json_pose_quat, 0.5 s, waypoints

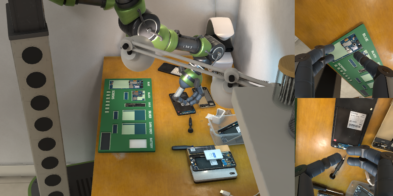R 410 -128 41, -8 -2 -100, 97 22 -9, 8, tips 0 -13 128, 12 13 130, -12 12 130. L 278 141 102, -10 -4 -99, 59 -81 -3, 39, tips 0 29 145, 12 -27 147, -12 -28 147. Base. Camera -116 -1398 1054, 23 78 -58, 96 -28 0
{"right": {"position": [0.410, -0.128, 0.041], "rotation": [0.026, -0.622, -0.782, 0.034], "gripper": 0.008, "thumb": [0.000, -0.013, 0.128], "index": [0.012, 0.013, 0.130], "middle": [-0.012, 0.012, 0.130]}, "left": {"position": [0.278, 0.141, 0.102], "rotation": [0.005, 0.949, 0.310, -0.054], "gripper": 0.039, "thumb": [0.000, 0.029, 0.145], "index": [0.012, -0.027, 0.147], "middle": [-0.012, -0.028, 0.147]}, "base": [0.000, 0.000, 0.000]}

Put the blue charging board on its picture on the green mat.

{"right": {"position": [0.411, -0.129, 0.027], "gripper": 0.012, "thumb": [0.000, -0.015, 0.130], "index": [0.012, 0.014, 0.131], "middle": [-0.012, 0.014, 0.131]}, "left": {"position": [0.278, 0.140, 0.102], "rotation": [0.004, 0.950, 0.309, -0.054], "index": [0.012, -0.028, 0.147], "middle": [-0.012, -0.028, 0.146]}}
